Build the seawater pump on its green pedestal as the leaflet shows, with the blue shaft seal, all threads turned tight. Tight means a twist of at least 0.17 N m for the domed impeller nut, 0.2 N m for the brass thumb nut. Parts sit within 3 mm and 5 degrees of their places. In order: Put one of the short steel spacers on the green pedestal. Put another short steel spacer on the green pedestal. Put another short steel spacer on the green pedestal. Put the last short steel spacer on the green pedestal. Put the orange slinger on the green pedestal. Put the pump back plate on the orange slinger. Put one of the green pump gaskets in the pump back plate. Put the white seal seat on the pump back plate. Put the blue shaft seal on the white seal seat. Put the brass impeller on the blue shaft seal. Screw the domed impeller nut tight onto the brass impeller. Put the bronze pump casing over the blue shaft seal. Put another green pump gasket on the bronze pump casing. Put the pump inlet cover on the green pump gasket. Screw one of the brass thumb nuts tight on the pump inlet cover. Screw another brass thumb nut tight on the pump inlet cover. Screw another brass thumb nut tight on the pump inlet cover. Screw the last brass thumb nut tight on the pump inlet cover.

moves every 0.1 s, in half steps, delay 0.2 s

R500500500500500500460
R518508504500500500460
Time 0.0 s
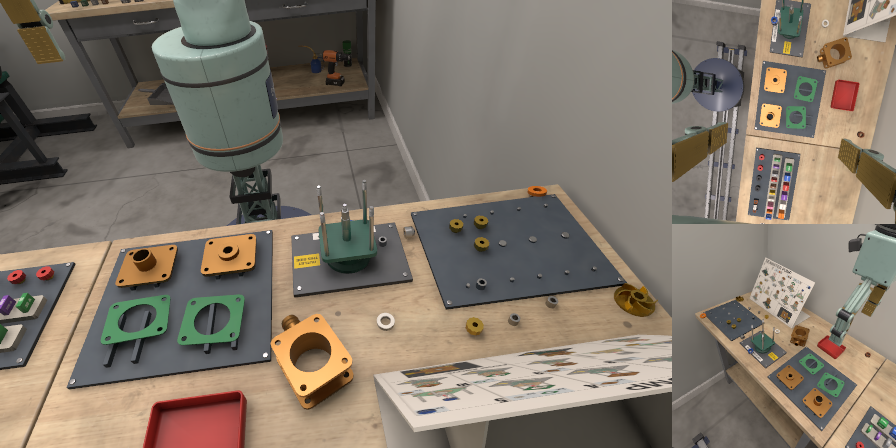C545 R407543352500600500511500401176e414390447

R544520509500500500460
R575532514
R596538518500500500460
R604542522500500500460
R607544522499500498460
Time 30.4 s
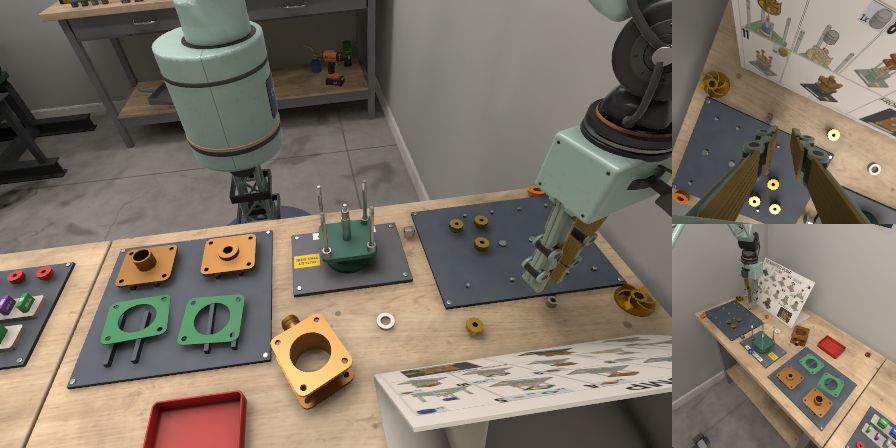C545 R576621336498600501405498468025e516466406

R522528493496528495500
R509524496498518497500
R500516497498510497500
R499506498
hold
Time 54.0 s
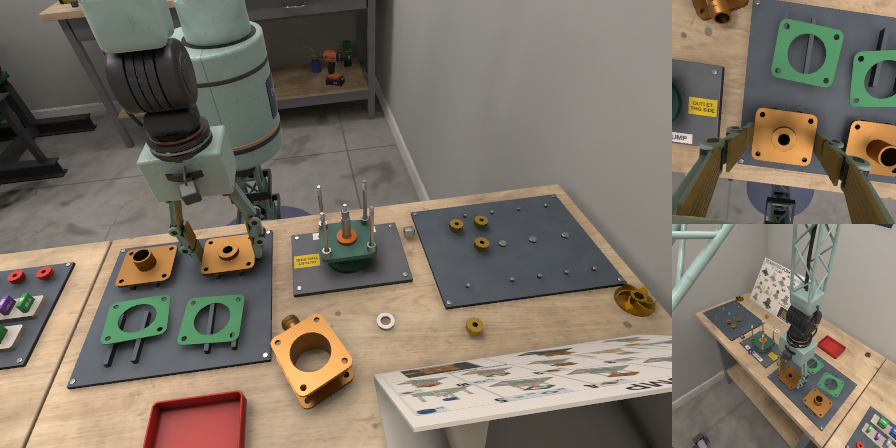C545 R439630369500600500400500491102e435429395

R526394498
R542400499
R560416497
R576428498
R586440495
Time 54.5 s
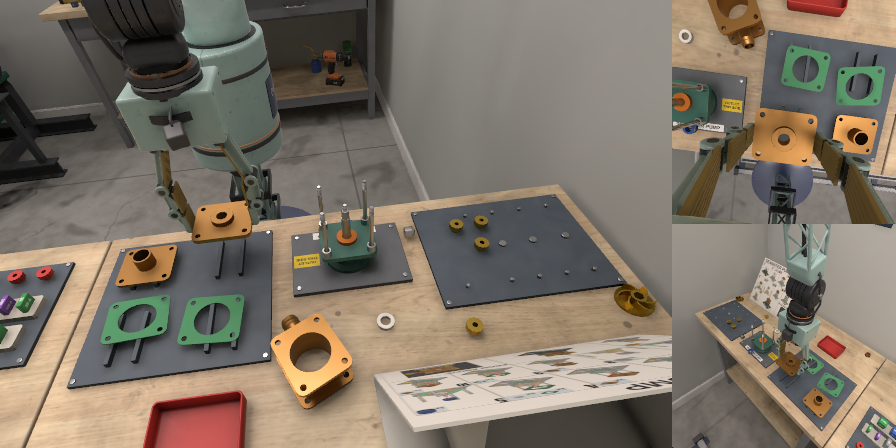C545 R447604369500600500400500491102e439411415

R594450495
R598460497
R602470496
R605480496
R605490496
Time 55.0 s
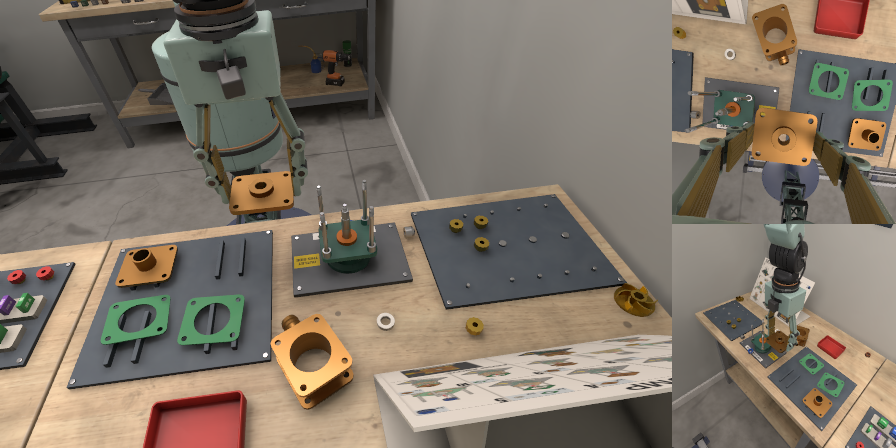C545 R471592368498600500400498491102e452406425

R602498496
R592508496
R565516496
R538522497
R514514499
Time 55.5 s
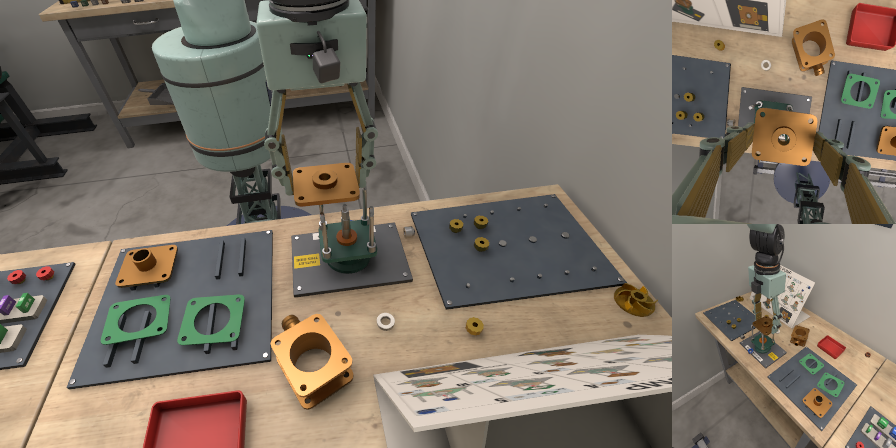C545 R495593368498600500400498491102e466410426

hold
hold
hold
R500504500
R502512499
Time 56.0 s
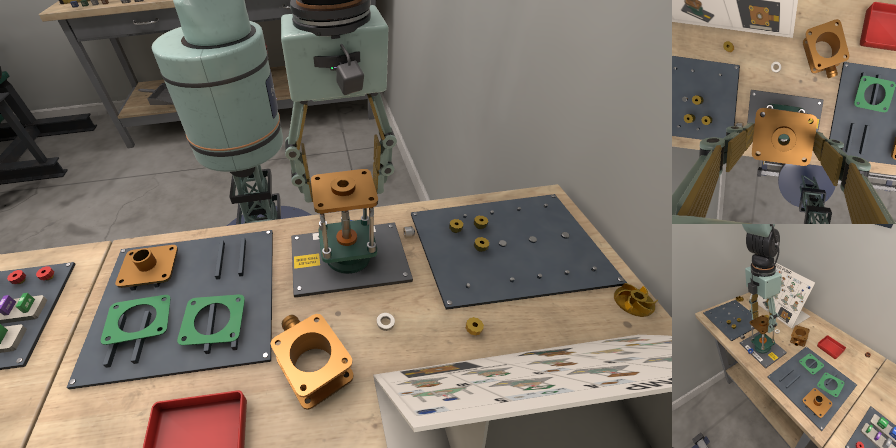C545 R497595367500600500400500491102e467411424

R502516499
R500518500
R498528501
R500544500
R500562500
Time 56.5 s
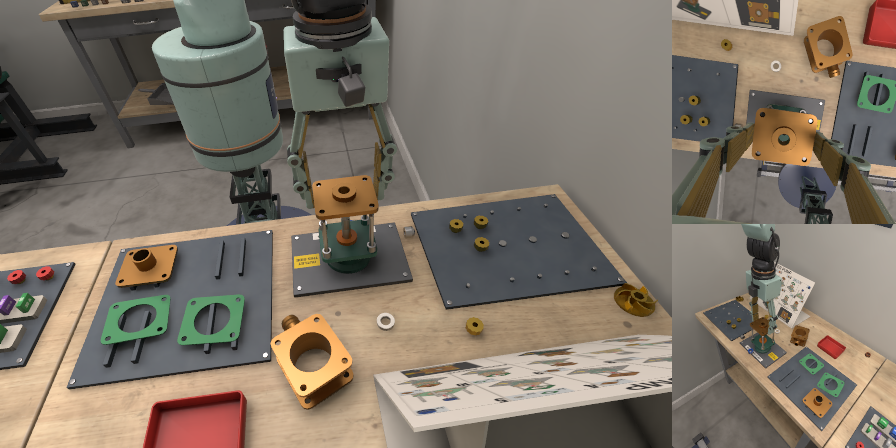C545 R497599367500600500400500491102e469415421

R500570500
R500564500
R500546500
R500526500
R498514501
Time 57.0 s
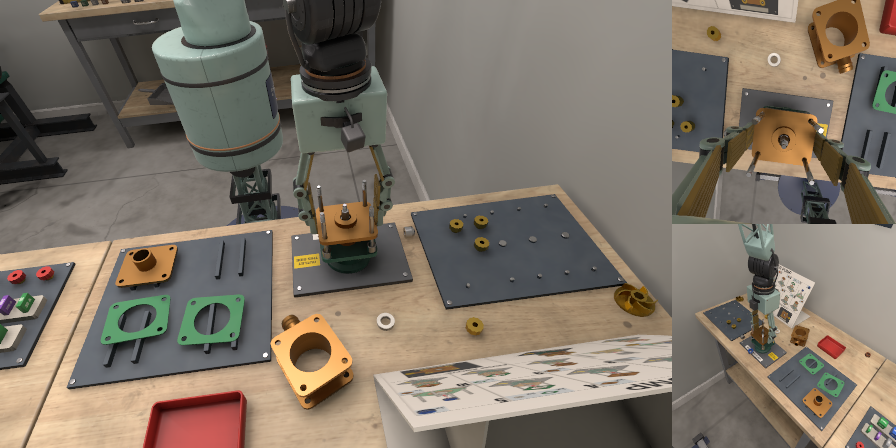C545 R497617367500600501400500491102e474425411

hold
hold
hold
R500500500500500500510
R500500500500500500509
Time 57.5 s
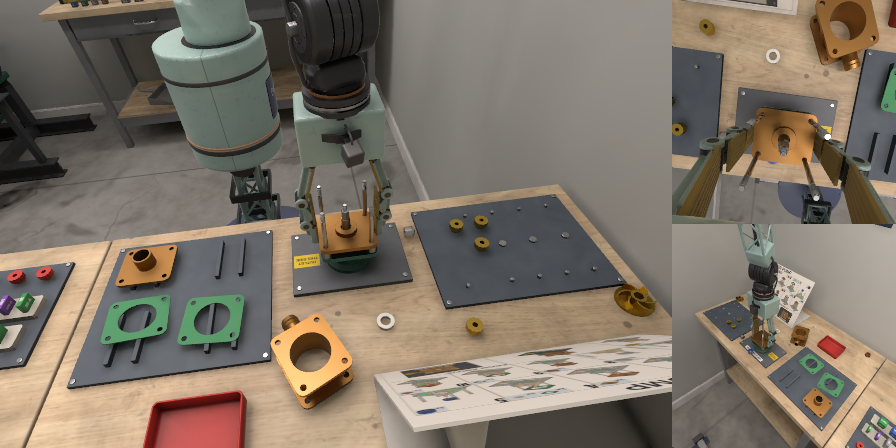C545 R497619367500600500400500491102e474427409

hold
hold
R500484500
R500454500
R500420500
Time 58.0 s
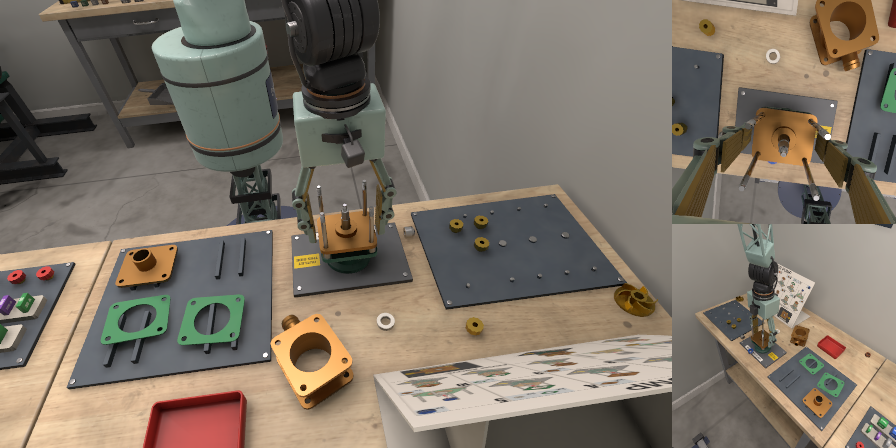C545 R497619367500600500400500491111e474426410

R498398501
R491396494
R476408488501502502500
R452434473
R424460459501502502500
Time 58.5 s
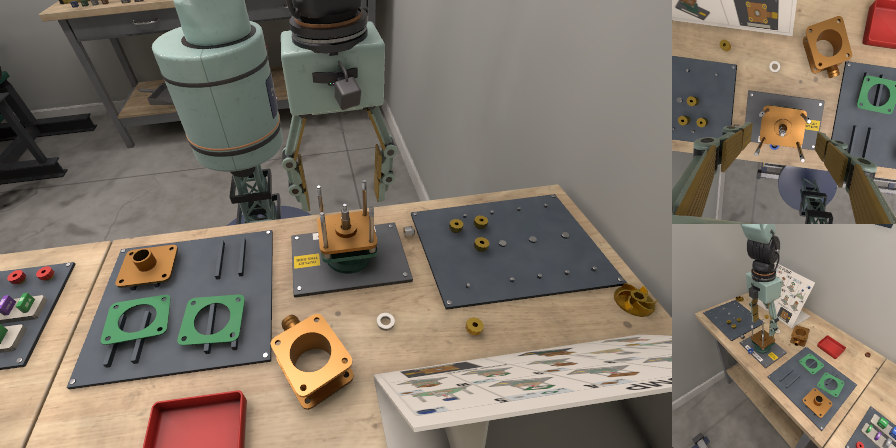C545 R495595366500600499400500491111e465411424

R406486448501504502500
R398510444
R401528444501502502500
R399538446498502501500
R403546448498504501500
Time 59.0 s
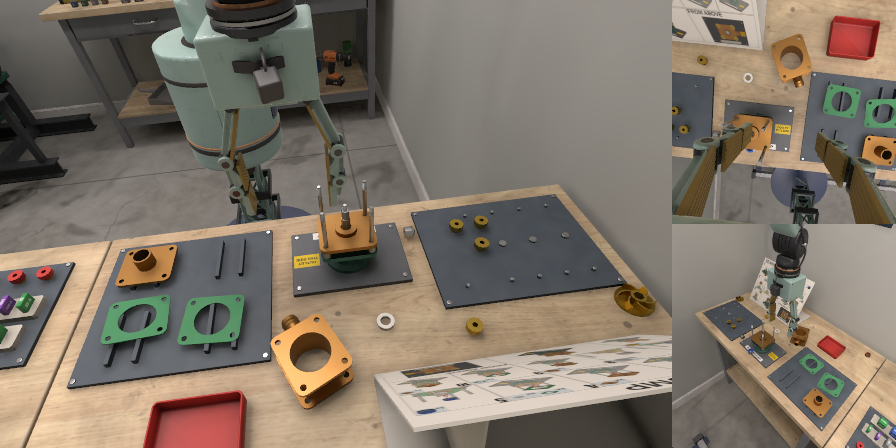C545 R472592353501600501400501493111e451411418

R407554450
R412562449498502504500
R416568455498502504500
R422578459
R432588463497504502500
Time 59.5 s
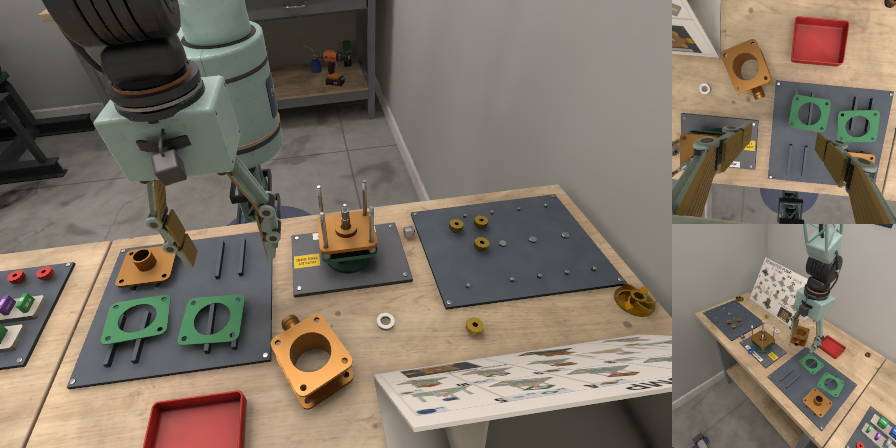C545 R447608339501600501400501495111e437422402

R450588473
R474576485
R489550496
R498524501
hold
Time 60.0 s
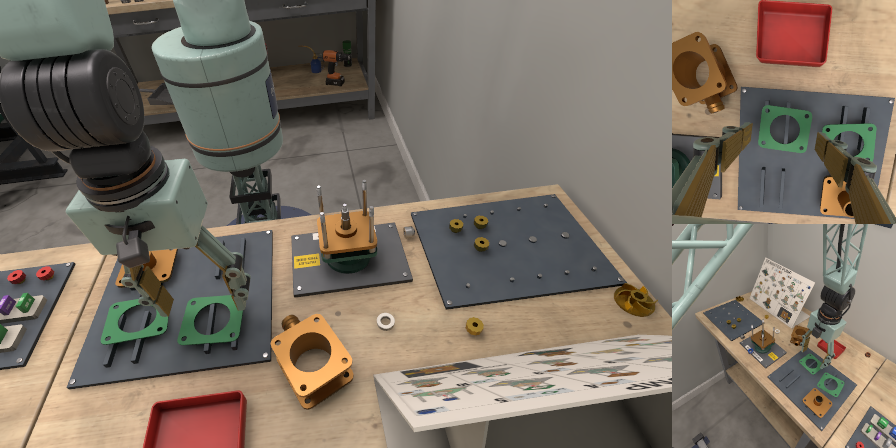C545 R438626334501600501400501497111e431436388

hold
hold
R500518497
R500532497
R500536497
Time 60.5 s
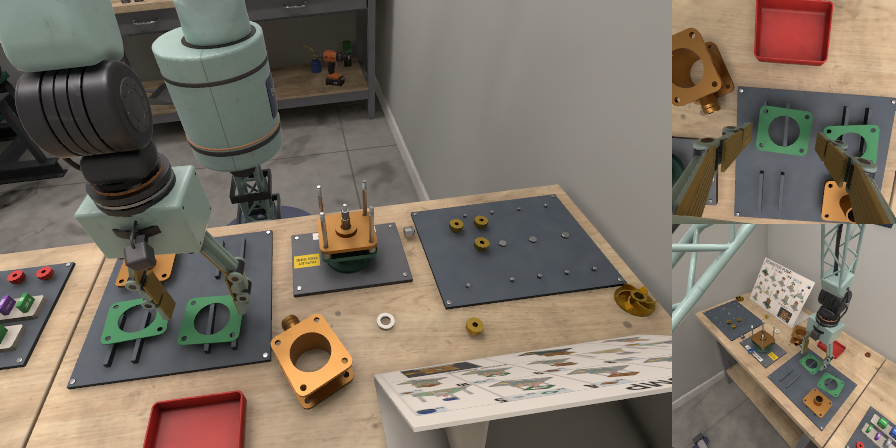C545 R438627334500600500400500497111e432437388

R500524500
R501516502
R500514500
hold
hold
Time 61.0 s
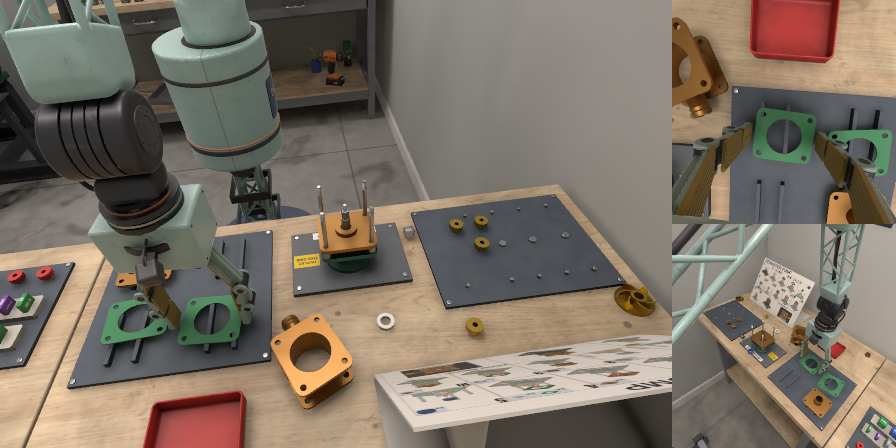C545 R438634334500600500400500497111e433442384

R500500500500500500486
hold
hold
hold
hold
hold
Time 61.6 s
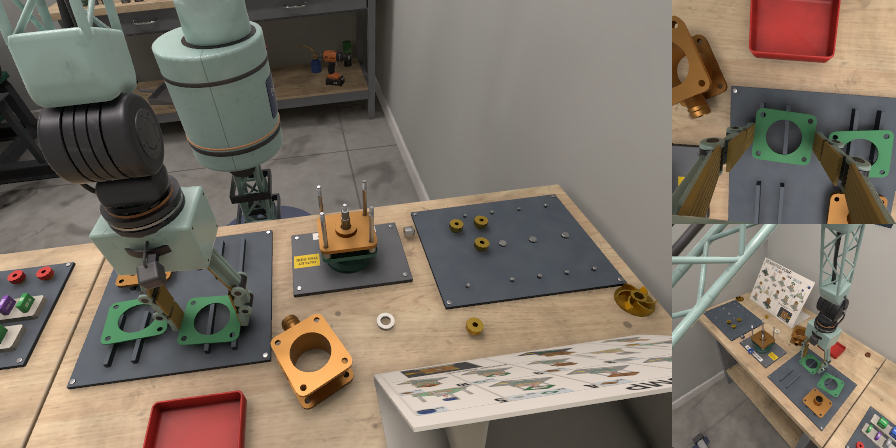C545 R438634334500600500400500497101e433442384

R501500502500500500492
hold
hold
hold
R500470500
R500438500
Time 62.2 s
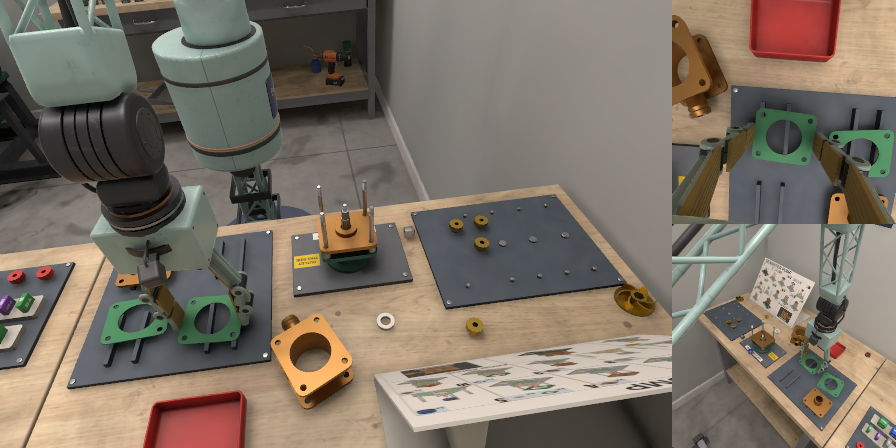C545 R438634334500600500400500497101e433442384

R510408507
R524400512501498502500
R541402522
R557410532503498500500
R572426539
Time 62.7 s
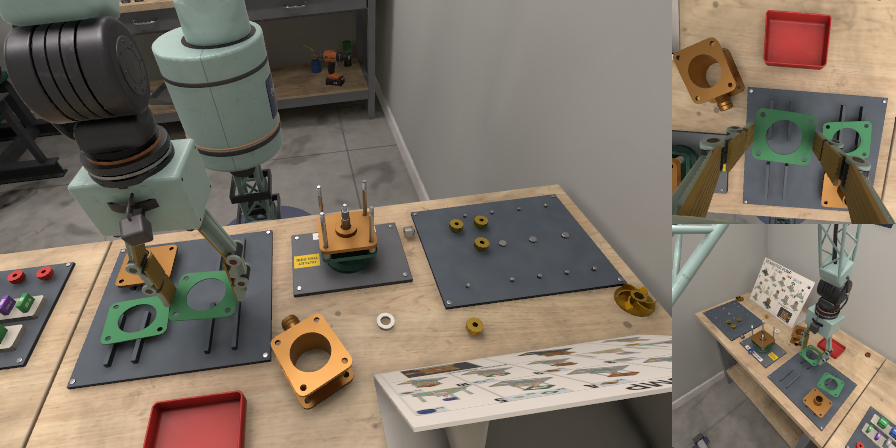C545 R442612337500600499400500496101e435426398

R581436544502498499500
R589448548502496499500
R592460553
R597470552
R598478554503498498500
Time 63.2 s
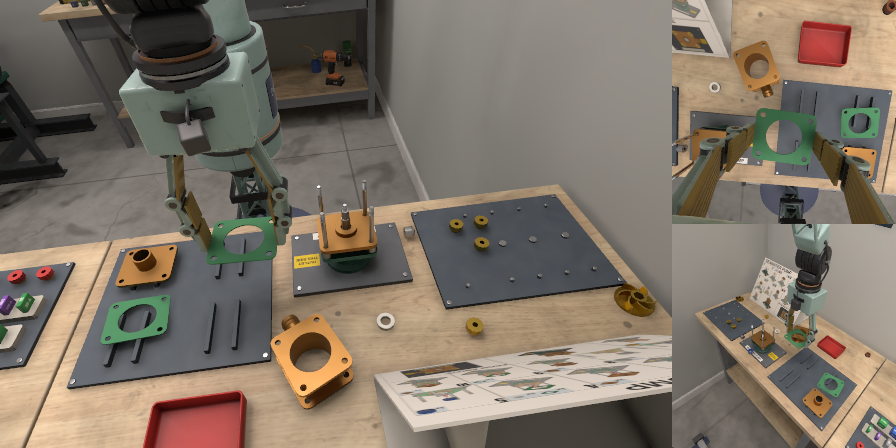C545 R463596349499600498400499494101e447413414

R598484554
R599492556503496498500
R597502552
R588510547503496498500
R560520533
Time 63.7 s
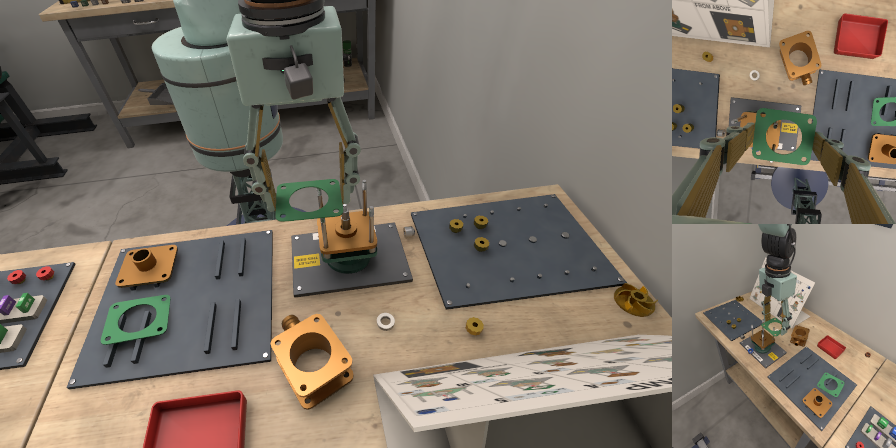C545 R488592363498600499400498492101e462410424

R532524519
R510520507
hold
R500502500
hold
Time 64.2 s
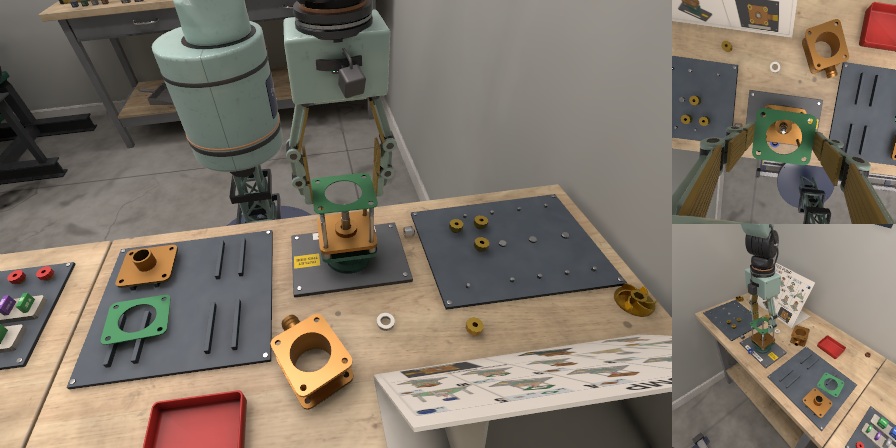C545 R497596367500600500400500491101e467412424

hold
R502508499
R502518499
R502526499
R500530500
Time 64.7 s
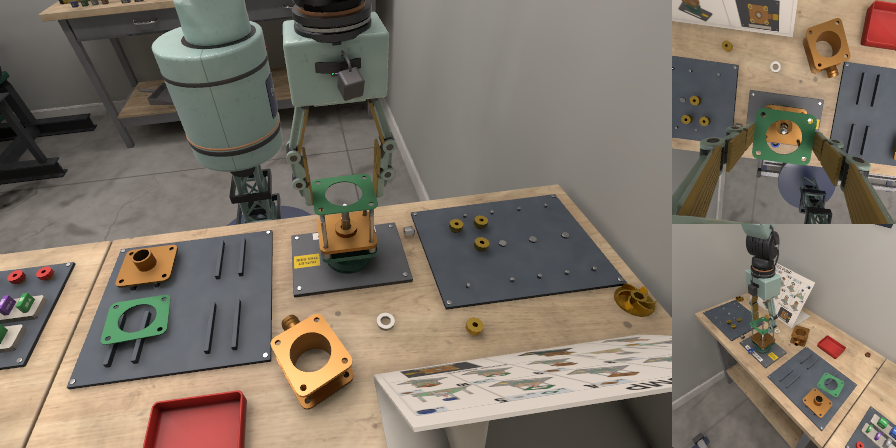C545 R497598367500600500400500491101e468413422

R500548500
R500570500
R500574500
R498562501
R500540500
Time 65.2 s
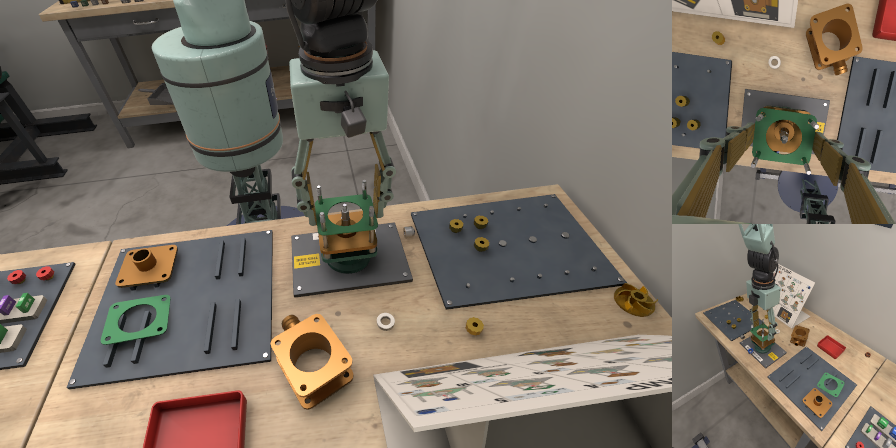C545 R497612367499600501400499491101e473422414

R500522500
R501508502
R500502500
hold
hold
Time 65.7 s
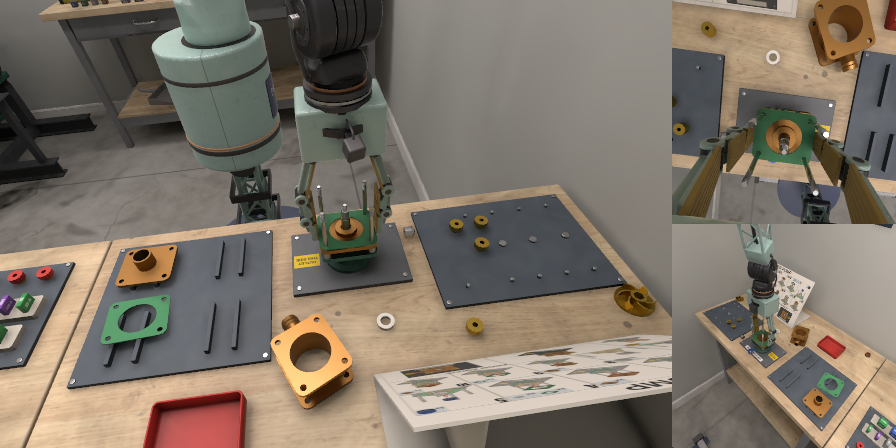C545 R497618367499600500400499491101e475426411

R500502500499498498510
hold
hold
hold
R500482500
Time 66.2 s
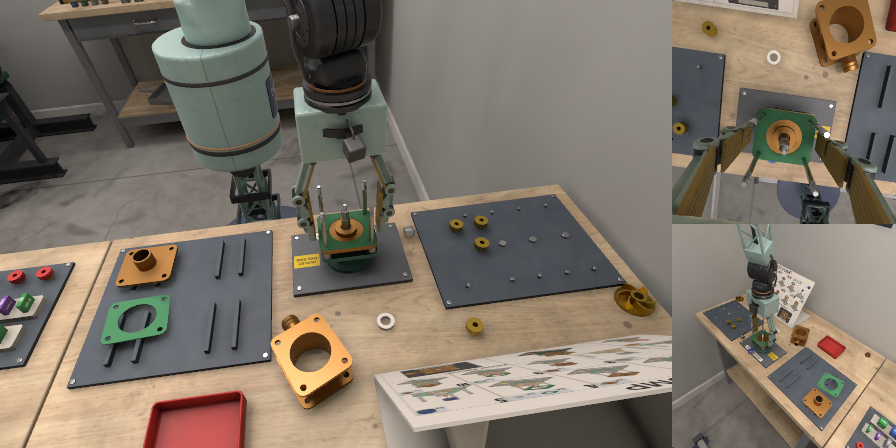C545 R497618367500600500401500490112e474426411

R500452500
R500420500
R500398500
R500398500
R500410500
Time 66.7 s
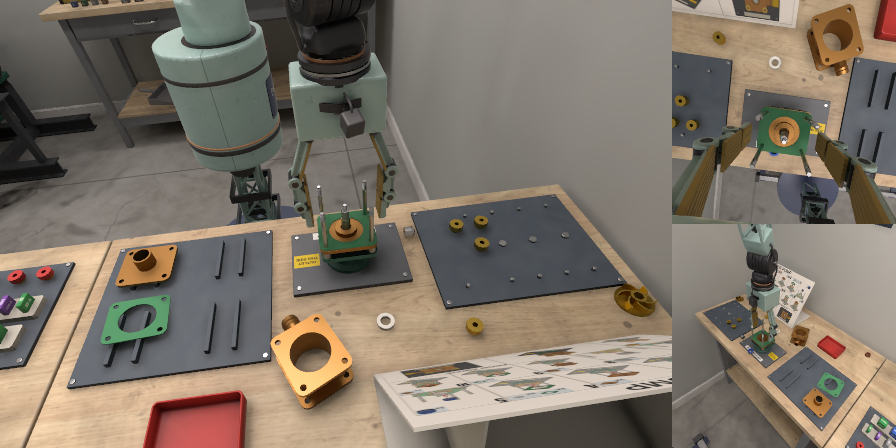C545 R497601367500600499401500490112e470416419

R506440485503500500460
R516470461503500500460
R527500432503500500460
R536526411501500502460
R540548403500500500462
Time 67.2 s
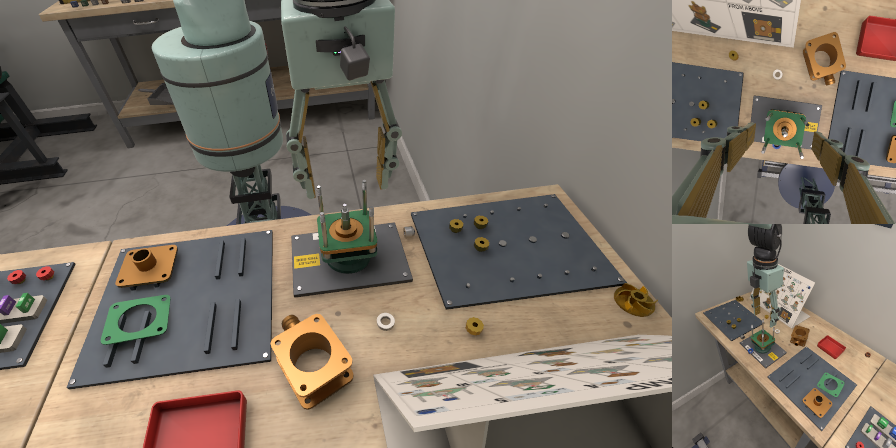C545 R501591358500600500401500490079e467412424

R538562407
R534574415
R529586426
R523600440
R516608458
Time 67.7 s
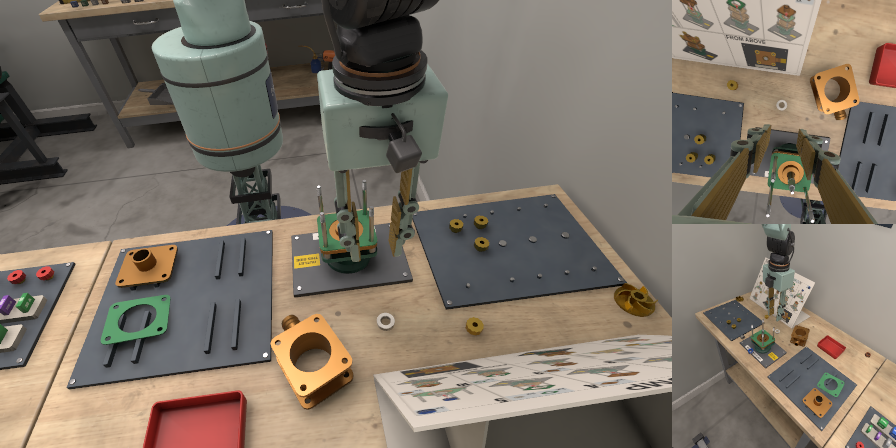C545 R509606337499600502401499490048e475432404

R509602476
R504584489
R500552497
R498524501
hold
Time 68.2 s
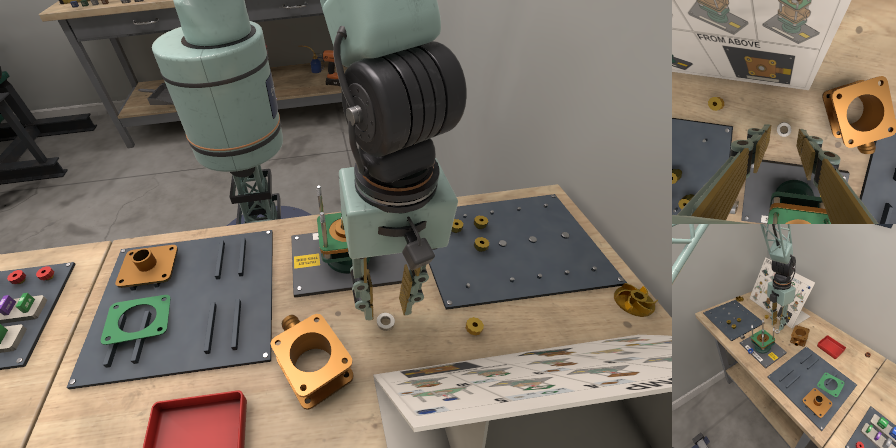C545 R512629331500600501401500490048e480449393

hold
hold
R500516500
R500532500
R502536499
